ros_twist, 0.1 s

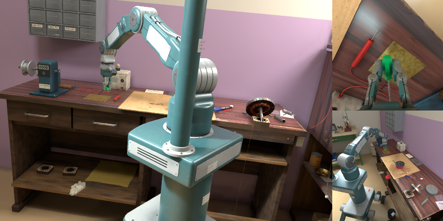R 659 -169 70, 0 0 -100, 26 96 0, 14. Base. Camera -470 740 435, 60 -74 -31, -76 -65 9

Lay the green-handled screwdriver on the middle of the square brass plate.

twist: {linear: {x: 0.064, y: 0.050, z: -0.057}, angular: {x: 0.00, y: -0.01, z: 0.21}}
gripper: {position: 0.000}
cmd_vel: {linear: {x: 0.000, y: 0.000}, angular: {z: 0.00}}
